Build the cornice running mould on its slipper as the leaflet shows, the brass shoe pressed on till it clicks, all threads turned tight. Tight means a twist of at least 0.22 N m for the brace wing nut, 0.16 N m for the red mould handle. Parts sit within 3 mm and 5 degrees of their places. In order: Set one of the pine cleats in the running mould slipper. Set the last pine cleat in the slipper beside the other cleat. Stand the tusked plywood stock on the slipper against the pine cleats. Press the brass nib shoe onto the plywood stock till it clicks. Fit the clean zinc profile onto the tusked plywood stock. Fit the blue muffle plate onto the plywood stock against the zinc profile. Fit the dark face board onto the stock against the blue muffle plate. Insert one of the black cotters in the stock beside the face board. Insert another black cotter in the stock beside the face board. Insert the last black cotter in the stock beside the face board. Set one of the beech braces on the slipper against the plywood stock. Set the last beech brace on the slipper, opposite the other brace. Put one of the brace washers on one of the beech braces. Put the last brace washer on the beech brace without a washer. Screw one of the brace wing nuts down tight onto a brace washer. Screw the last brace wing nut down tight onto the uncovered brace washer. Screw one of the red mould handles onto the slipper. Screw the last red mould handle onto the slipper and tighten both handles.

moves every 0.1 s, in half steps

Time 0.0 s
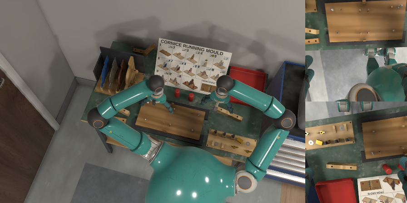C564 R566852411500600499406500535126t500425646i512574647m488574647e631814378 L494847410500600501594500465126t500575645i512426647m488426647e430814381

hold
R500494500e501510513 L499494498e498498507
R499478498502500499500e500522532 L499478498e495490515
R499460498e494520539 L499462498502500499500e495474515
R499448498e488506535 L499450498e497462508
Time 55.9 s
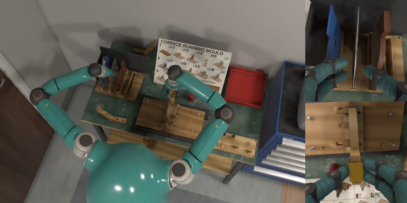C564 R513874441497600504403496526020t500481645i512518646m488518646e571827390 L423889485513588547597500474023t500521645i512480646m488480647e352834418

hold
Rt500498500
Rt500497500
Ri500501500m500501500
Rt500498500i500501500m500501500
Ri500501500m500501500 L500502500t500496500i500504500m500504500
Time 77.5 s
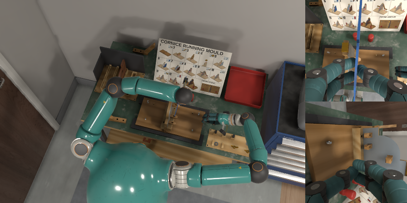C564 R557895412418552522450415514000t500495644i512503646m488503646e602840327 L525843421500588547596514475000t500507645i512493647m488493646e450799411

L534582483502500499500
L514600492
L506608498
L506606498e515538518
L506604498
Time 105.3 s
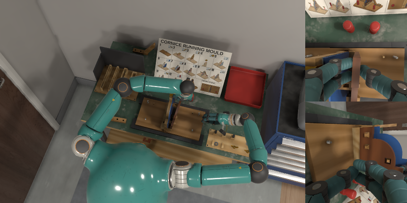C564 R557895412418552523450415514000t500495645i512504646m488504647e602840327 L527881439494596526594514469005t500511644i512489646m488489646e455820422

hold
hold
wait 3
Lt500483492i500514494m500515493
Lt500493497i500505498m500506498
Lt500501500i500499500m500499500
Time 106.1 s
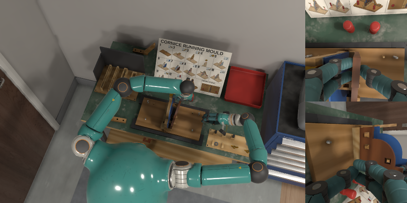C564 R557895412418552523450415514000t500495645i512504646m488504647e602840327 L527881439495596527594514469006t500512645i512489646m488489646e455820422

Lt500502500i500498500m500498500
Lt500502500i500498500m500498500
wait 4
Lm500499500
hold
Lm500499499
Lm500499499
hold
hold
hold
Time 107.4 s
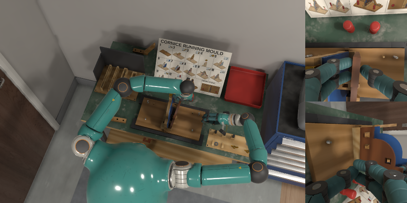C564 R557895412418552523450415514000t500495645i512504646m488504647e602840327 L527881439494596526594514469011t500514645i512486646m488486645e455820422

hold
hold
Lm500499501
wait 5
R475494507 L500484496
R448488516 L502466493
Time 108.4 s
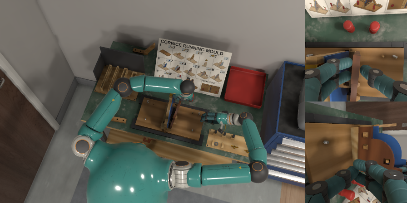C564 R553894413418552523450415514000t500495645i512504646m488504647e602841328 L527879438494596526594514469011t500514645i512486646m488485646e455819422

R422488521 L497442493
R406494523e501516530 L487428494t500501500i500499500
R402504525501498502500e502524540 L461438498497498499500
R411516524e501532542 L431462503496498500500t500502500i500498500
R429518521e500528534 L409484509493498498500m500499501
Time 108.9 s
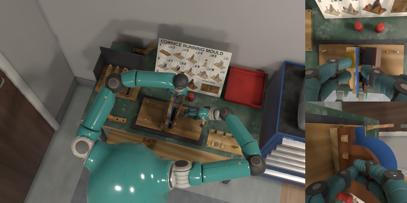C564 R530895419417552522450414514000t500495645i512504646m488504647e602846336 L517865438495597525594513469013t500516645i512485646m488485646e447811423

R447518514e499522526 L398508509491498499500t500501501i500499501
R465508509e498512522 L397514505493498498500t500501501
R474502506 L397520505492498501500
R481498505 L398520507492498501500
R482496505 L398516507493498498500e396502514
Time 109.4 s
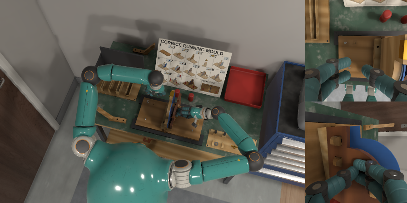C564 R522896422417552522450414514000t500495645i512504646m488504647e602850342 L489869440496598518595509470015t500517646i512484647m488484647e419811433

R481500505 L398522507493498498500e396506508
R481498505 L398522507491498499500e394512502
R484498504 L398524507491498499500
R488498502 L398520507494498500500
R490500502 L400520506494498500500
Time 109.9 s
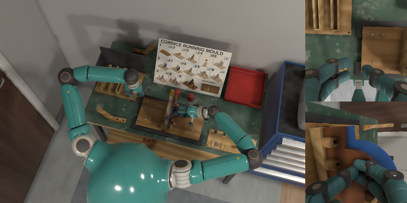C564 R517896423417552522450414514000t500495645i512504646m488503646e601851345 L461875442498599512596506471015t500517646i512484647m488484647e390814433

L400522506491498499500
L398522507491498499500e403520465
R504500500 L398522507493498498500e406516455
R519500495 L400522506493498498500
R533502492 L400524506494498500500
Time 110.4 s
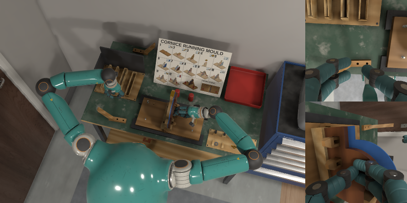C564 R520896422417552522450414514000t500495645i512504646m488503647e602850344 L433881444499600505596502473015t500517646i512484647m488484647e364820423

R535506491 L404524507494498500500
R529504491 L412522506495498498500
R516502496 L429518506496498500500
R504500499 L450514504496498501500
L475508503
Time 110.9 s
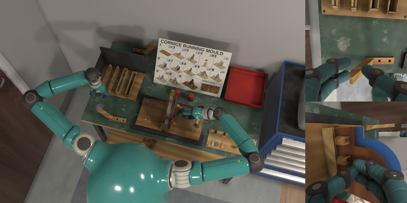C564 R524896421417552522450414514000t500495645i512504646m488503647e602850340 L414886445500600501597501474015t500517646i512484647m488484647e348825410

L492502501500500500500
hold
hold
hold
hold
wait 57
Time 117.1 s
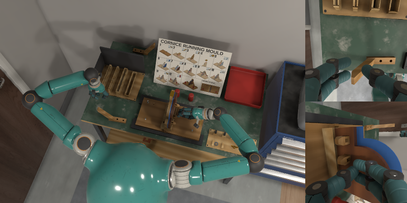C564 R524896421417552522450414514000t500495645i512504646m488503647e602850340 L414886445500600501597501474015t500517646i512484647m488484647e348826409

R521500494501500502500t500499500i500501500m500500499
R543500488499504503500t500491501i500509501m500509501
R554500484490516497500t500484501i500520501m500521501
R553498482479528491500t500478500i500524500m500524500
R550496481471536485500t500481500m500519500
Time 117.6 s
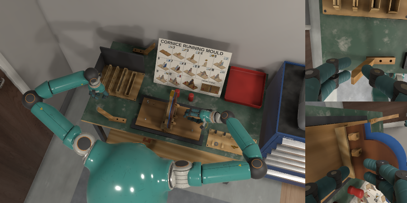C564 R536896417423557528450418530028t500478646i512523647m488523647e602844332 L414886445500600501597501474015t500517646i512484647m488484647e348826409

R547496482464542484500m500511499
R545498483459546483500i500505500
R545502483459546488500
R545504483459544492500
R545504483457546495500
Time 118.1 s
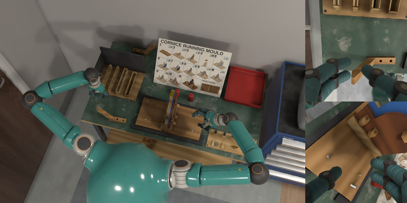C564 R549897412443576530464444575044t500469646i512530647m488530646e600833324 L414886445500600501597501474015t500517646i512484647m488484647e348826409

R547506484457546499500
R547510484456546504500
R547516484455546506500
R547518484457546510500
R545520483460546513500
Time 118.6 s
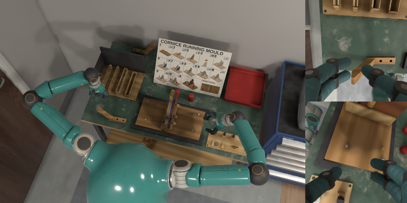C564 R562901408449583520505479598044t500469646i512530647m488530646e600833323 L414886445500600501597501474015t500517646i512484647m488484647e348826409

R547522482462544517500
R547524484463544521500
R547528484464544524500
R547528482467544526500
R543526483473540523500
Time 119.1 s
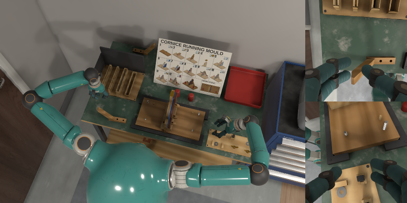C564 R575908403438577516544517588044t500469646i512530647m488530646e601835324 L414886445500600501597501474015t500517646i512484647m488484647e348826409

R534522487480532521500
R524516491485524517500
R513508495
hold
R500500500500500500500
hold
R498504501
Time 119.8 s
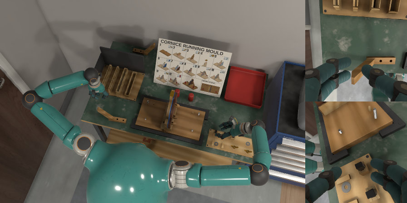C564 R579910401434573518554530579044t500469646i512530647m488530646e601837324 L414886445500600501597501474015t500517646i512484647m488484647e348826409

R491514504
R485524506
R491528504
R496528501
R500522500
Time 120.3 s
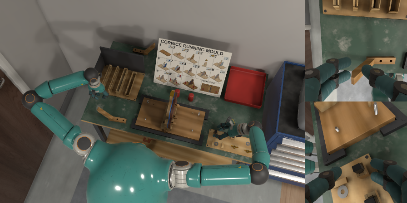C564 R577916402434573518554530579044t500469646i512530647m488530646e602840325 L414886445500600501597501474015t500517646i512484647m488484647e348826409

R500516500
hold
R500504500
hold
R500500500
Rt500506500i500496500
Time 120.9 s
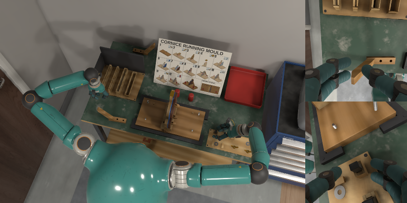C564 R577919402434573518554529579044t500469646i512530647m488530646e602841326 L414886445500600501597501474015t500517646i512484647m488484647e348826409

Ri500495500
Rt500506500i500493499
Rt500507499i500493498
Rt500507499i500493498
Rt500507499i500494499
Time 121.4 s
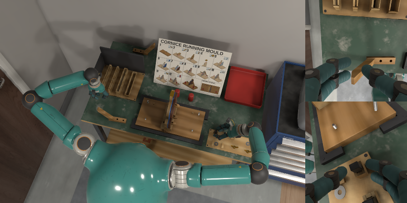C564 R577918402434573518554529579030t500479645i512521645m488530646e602841326 L414886445500600501597501474015t500517646i512484647m488484647e348826409

Rt500506499i500495499
Rt500506499i500496499
Rt500506499i500495499
Rt500506499
Rt500506499i500496500
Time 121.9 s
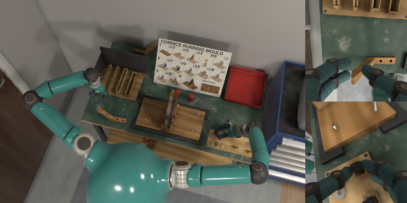C564 R577918402434573518554529579018t500487644i512515644m488530646e602841326 L414886445500600501597501474015t500517646i512484647m488484647e348826409

Rt500505499i500496500
Rt500505500
Ri500495499
R501494502
R501484502t500506498
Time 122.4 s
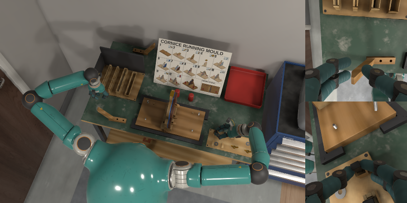C564 R577918402434573518554530579016t500489645i512514645m488530646e602840326 L414886445500600501597501474015t500517646i512484647m488484647e348826409

R500472500t500506498
R500464500
R500470500
R500482500
R500490500
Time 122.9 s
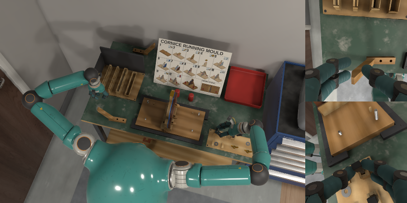C564 R577911402434573518554529579015t500491645i512515645m488530646e601837324 L414886445500600501597501474015t500517646i512484647m488484647e348826409

R500496500
hold
hold
R487486501
R473470502501498502500
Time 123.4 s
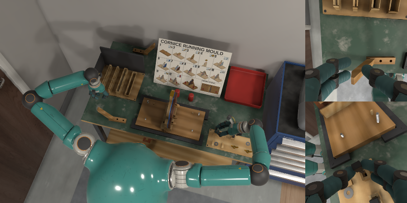C564 R575908402433572518554529579015t500491645i512515645m488530646e601836324 L414886445500600501597501474015t500517646i512484647m488484647e348826409

R449462507
R427462506
R417462508
R414464510501500502500
R414468510
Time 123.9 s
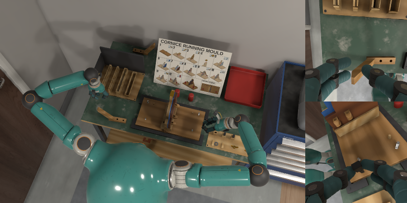C564 R555898404433572518553530580015t500491645i512515645m488530646e600833322 L414886445500600501597501474015t500517646i512484647m488484647e348826409

R411472508501498502500
R409480509
R407486510e504510528
R410492511501500502500
R413496512
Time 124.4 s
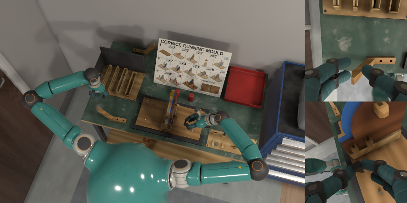C564 R530894407432571517552530580015t500491645i512515645m488530646e601835329 L414886445500600501597501474015t500517646i512484647m488484647e348826410

R427504511501500502500
R445504513
R459504511
R469504508
R482502505
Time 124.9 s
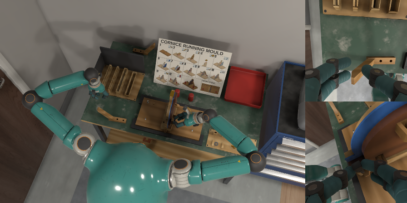C564 R517895410432571517551530580015t500491645i512515645m488530646e601841339 L414886445500600501597501474015t500517646i512484647m488484647e348826409

hold
hold
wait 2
R494504502502500499500
R491506504504502500500
R491504504504502500500
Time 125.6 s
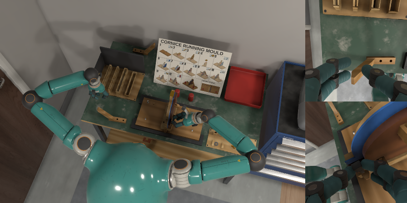C564 R516895410432571519552529581015t500491645i512515645m488530646e601842340 L414886445500600501597501474015t500517646i512484647m488484647e348826409

R493504503504502499500
R496504501
R498506501
R500512500
R500514500
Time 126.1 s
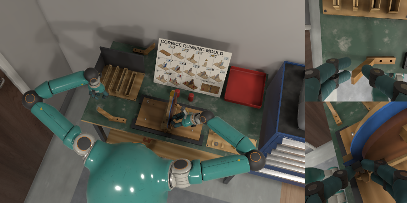C564 R515897410432571521553527581015t500491645i512515645m488530646e601842341 L414886445500600501597501474015t500517646i512484647m488484647e347826409

R500520500
R500524500
R500524500
R500518500
R500510500
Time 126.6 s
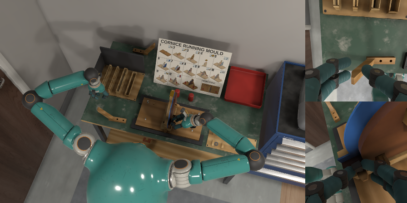C564 R515903410432571521553527581015t500491645i512515645m488530646e602845342 L414886445500600501597501474015t500517646i512484647m488484647e348826409

hold
hold
Rt500497499i500503500
Ri500503499
Rt500497499i500503499
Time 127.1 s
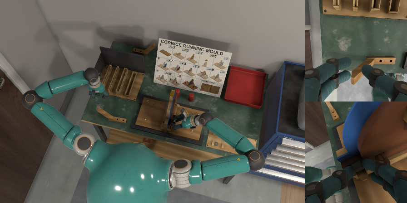C564 R515903410432571521553527581017t500489644i512517645m488530646e602845342 L414886445500600501597501474015t500517646i512484647m488484647e348826409

Rt500497499i500503499
Rt500496500i500503501
Rt500494501i500502501
Rt500492502
Rt500492503
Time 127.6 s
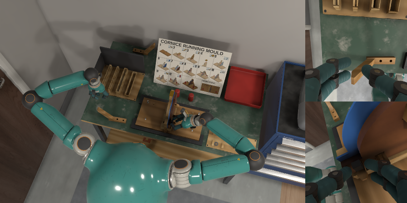C564 R515903410432571521553527581024t500484644i512521646m488530646e602845342 L414886445500600501597501474015t500517646i512484647m488484647e348826409

Rt500496502
Rt500499502
Rt500503501
Rt500503501
R502500499t500490499i500505501m500496500
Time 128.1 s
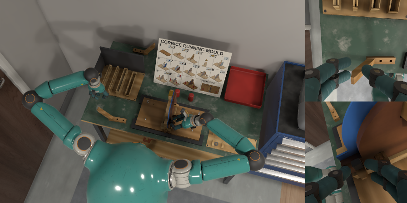C564 R515903410432571521553527581024t500484646i512521646m488530646e602845342 L414886445500600501597501474015t500517646i512484647m488484647e348826409

R512496498t500482499i500509501m500500501 L500500500
R528490494t500480499i500509501
R545486489t500490499m500502500
R561484485t500499500
R578484485t500503500
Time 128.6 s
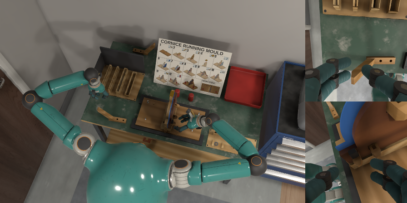C564 R524900408432571521553527580047t500466645i512530647m488530647e602840334 L414886445500600501597501474015t500517646i512484647m488484647e347826409

R591486486497500499500t500503501
R598492486
R599496485497498499500
R597500484
R598506486497500499500
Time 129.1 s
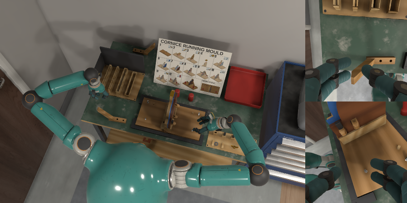C564 R550898404433571520553528580044t500469646i512530647m488530647e600832322 L414886445500600501597501474015t500517646i512484647m488484647e347826409

R598514486
R598518486497500499500
R598520486
R596522487497500499500
R589528487
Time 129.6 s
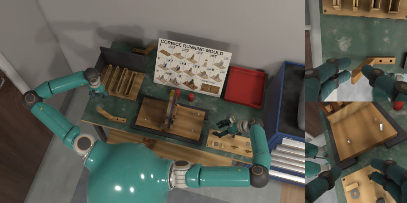C564 R577903400433572519553529580044t500469646i512530647m488530647e600833321 L414886445500600501597501474015t500517646i512484647m488484647e347826409

R579532489
R558532490
R538530494497500499500
R518518497
R506506500
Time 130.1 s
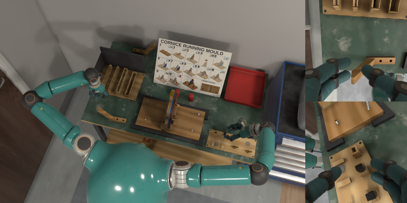C564 R591911398433572518553530579044t500469646i512530647m488530647e601838325 L414886445500600501597501474015t500517646i512484647m488484647e347826409

hold
hold
R493512503
R486526503501498497500
R490530502
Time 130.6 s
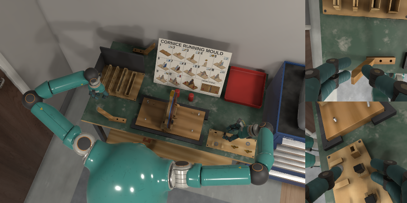C564 R589914399434573517553529580044t500469646i512530647m488530647e602839325 L414886445500600501597501474015t500517646i512484647m488484647e348826409

R496526501500500500500e502506510
R500522500
R500516500
hold
hold
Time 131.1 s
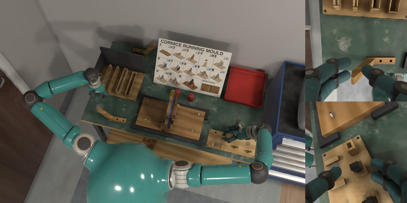C564 R589918399434573518553529580044t500469646i512530647m488530647e602841327 L414886445500600501597501474015t500517646i512484647m488484647e348826409

hold
Rt500503501i500497501
Rt500506500i500493499
Rt500507500
Rt500507499i500493498
Rt500507499i500494499
